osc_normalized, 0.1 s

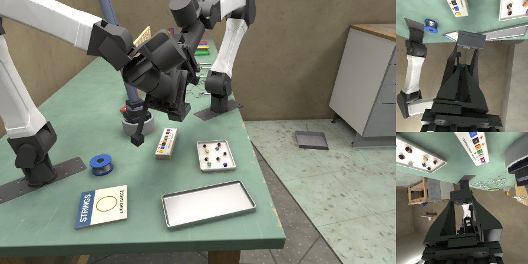R 182 28 943, -33 74 -58, -90 -44 -5, 39. L 172 34 989, 37 -75 -54, 91 40 7, 8. Camera 685 -298 1241, -67 53 -52, 63 78 -1

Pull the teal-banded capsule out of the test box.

[0.000, 0.000, 0.000, 0.000, 0.000, 0.000, 0.22, 0.000, 0.031, 0.024, -0.006, -0.004, 0.009, 1.00]
